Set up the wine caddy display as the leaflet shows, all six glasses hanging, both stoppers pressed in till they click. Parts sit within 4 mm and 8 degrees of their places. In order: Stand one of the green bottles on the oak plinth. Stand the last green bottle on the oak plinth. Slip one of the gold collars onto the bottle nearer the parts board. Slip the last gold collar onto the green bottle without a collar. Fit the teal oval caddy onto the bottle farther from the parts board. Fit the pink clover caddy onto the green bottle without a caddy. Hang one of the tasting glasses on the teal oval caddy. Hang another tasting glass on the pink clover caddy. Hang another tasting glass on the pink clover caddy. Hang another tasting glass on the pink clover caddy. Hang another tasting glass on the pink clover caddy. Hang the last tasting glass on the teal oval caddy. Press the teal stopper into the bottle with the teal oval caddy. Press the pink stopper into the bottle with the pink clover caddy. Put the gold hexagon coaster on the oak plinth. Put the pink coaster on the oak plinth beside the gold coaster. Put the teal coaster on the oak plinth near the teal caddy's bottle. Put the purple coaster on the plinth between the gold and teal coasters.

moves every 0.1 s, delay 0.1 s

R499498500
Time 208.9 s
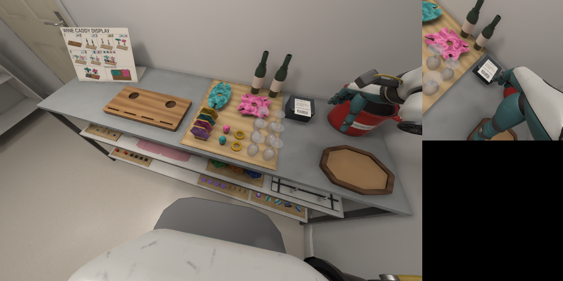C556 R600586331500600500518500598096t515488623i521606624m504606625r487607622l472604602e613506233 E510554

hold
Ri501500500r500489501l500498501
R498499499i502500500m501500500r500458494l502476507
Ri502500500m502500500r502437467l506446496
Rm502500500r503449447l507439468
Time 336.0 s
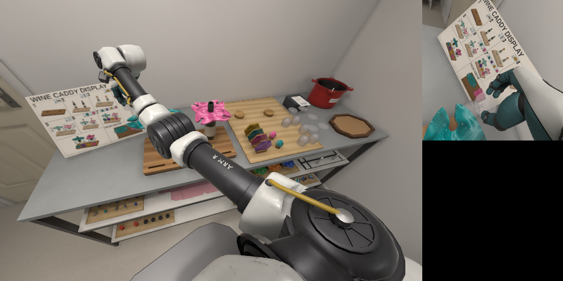C547 R412593386500600500409500542032t515522624i524568625m506570625r490542556l478541551e477566314 E465545

R486501475500486500500
R489502476500486500500
R492503477500487500500
R496503481500489500500
R500503485500491500500
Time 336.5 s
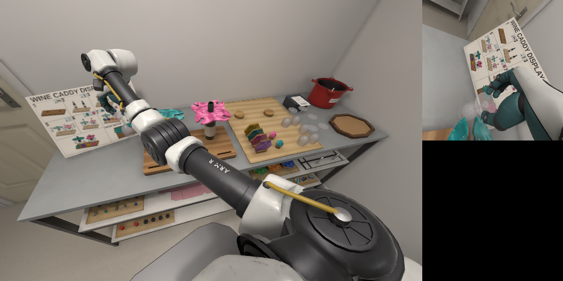C547 R406595375500600501402500522032t515522624i524568625m506570625r490542556l478541551e475568311 E465545

R506504490500493500500
R514505494500495500500
R514504498500497500500
R509502499
hold
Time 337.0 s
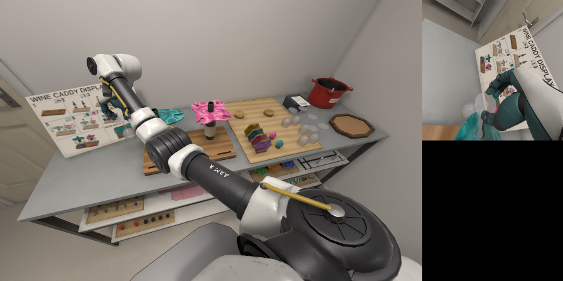C547 R410598371500600501401500510032t515522624i524567625m506570625r490542556l478541551e476576310 E465545

hold
hold
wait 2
R501498500
hold
hold
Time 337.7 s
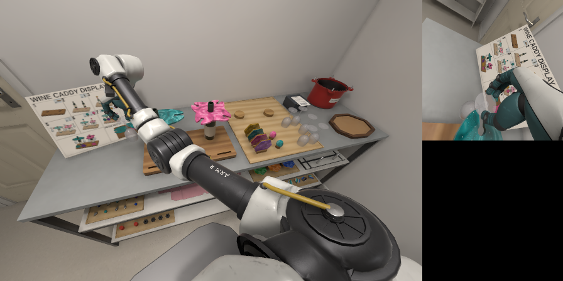C547 R410598372500600501401500510032t515522624i524567625m506570625r490542556l478541551e477576310 E465545

hold
R504500499499500500500
R509501501
R512502502
R512501502
R512500502
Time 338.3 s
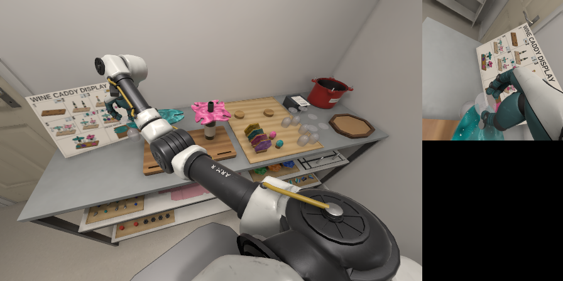C547 R413599373500600500401500510032t515522624i524568625m506570625r490542556l478541551e478577311 E465545

R512499502
R512499501
R512500501
R511500502
R509501502
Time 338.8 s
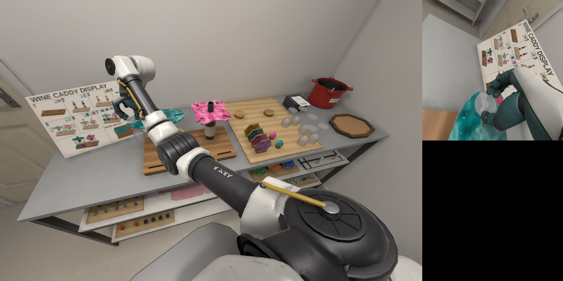C547 R419599374500600500401500510032t515522624i524568625m506570625r490542556l478541551e481581312 E465545

R505501500
hold
hold
hold
Rt501509498i499497499m500496498
Rt500504499i499501500m500499499r500499502l500499501
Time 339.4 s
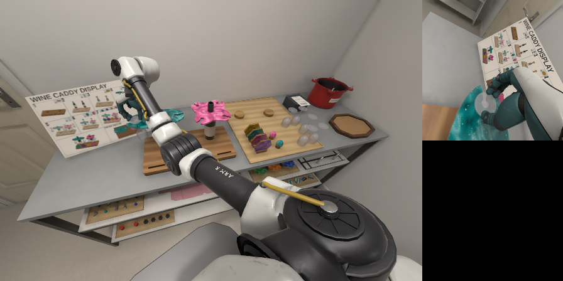C547 R421600375500600500401500510032t515522624i524568625m506570625r490542556l478541551e482583313 E465545

Rt500499500i500505500m500503500r500498505l501498506
Rt500497500i500506500m500504500r500498509l501498508
Rt500496500m500504500
Rm500502500
Rt500499500r500500502l500500501
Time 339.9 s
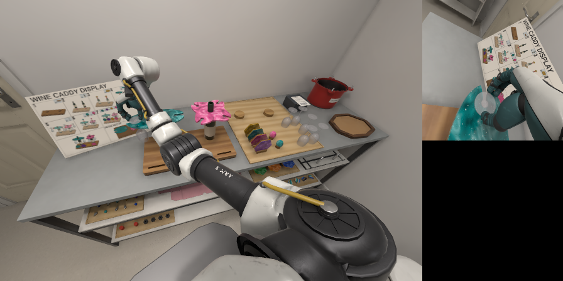C547 R421600375500600500401500510039t515520624i524573625m506574625r490540564l479539558e482583313 E465545

hold
hold
hold
hold
R501487499
R503475500500501500500
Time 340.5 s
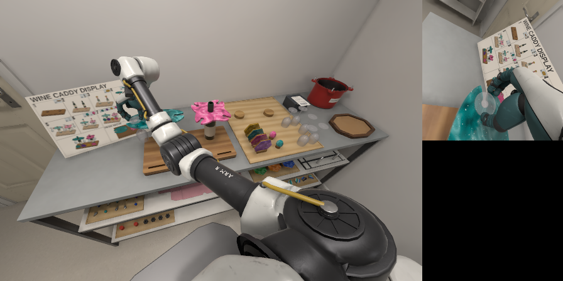C547 R421600375500600500401500510040t515519624i524574625m506574625r490540566l479539559e482583313 E465545

R511465505500505500500
R522465510500509500500
R535468516500514500500
R544474519500516500500
R550482521500517500500
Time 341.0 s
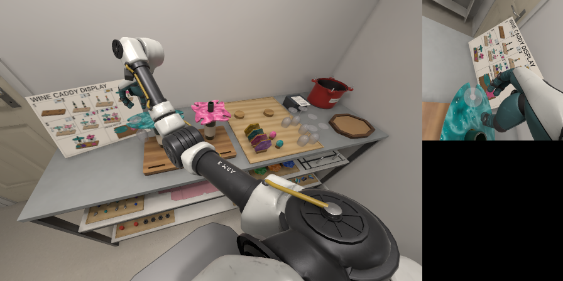C547 R432585380499600500403499524040t515519624i524574625m506574625r490540566l479539559e487579318 E465545

R552488521500516500500
R553493520500515499500
R554496519500514499500
R555498519500514499500
R555499519500513500500
